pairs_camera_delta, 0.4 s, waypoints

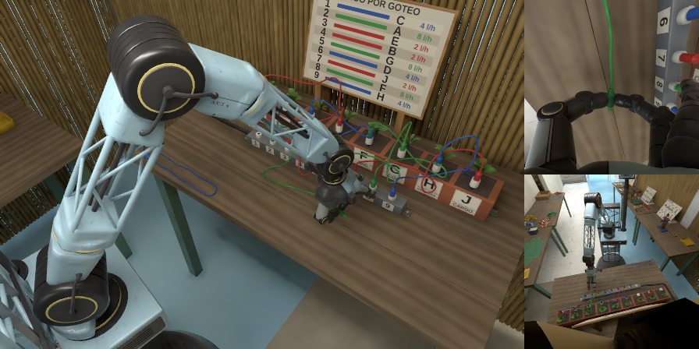R 217 101 1128, 23 55 81, 75 -62 21, 6, tips 0 -17 158, 30 116 164, 0 12 160, -30 102 174. Base. Camera 953, -6 -69 -72

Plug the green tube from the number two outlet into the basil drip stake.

position x=-20 y=-114 z=-31 rotation rx=+13.3 ry=+14.6 rz=+12.5 grip=-6 thumb thumb_x=+0 thumb_y=+10 thumb_z=-5 index index_x=+0 index_y=-13 index_z=+8 middle middle_x=+0 middle_y=-17 middle_z=-10 ring ring_x=+0 ring_y=-4 ring_z=+1 | base forward=+0 left=+0 turn_left=+0.0
